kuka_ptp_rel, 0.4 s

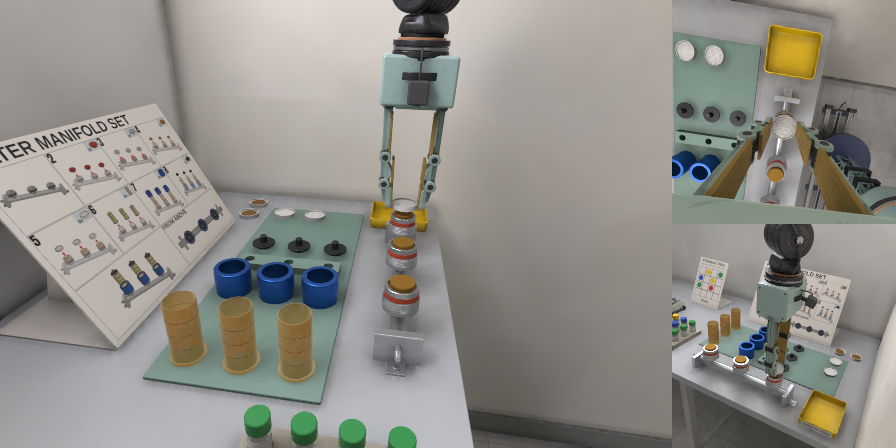R joints 40 36 117 0 26 50, 550 -429 132, 1 -1 -100, -100 -1 -1, 47. Torso joints 147. Camera 581 267 389, 13 -90 -43, -99 -15 2

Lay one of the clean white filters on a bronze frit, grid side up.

PTP_REL {A1 0.02, A2 0.09, A3 0.10, A4 0.01, A5 -0.18, A6 -0.03}
GRIP(45.0)
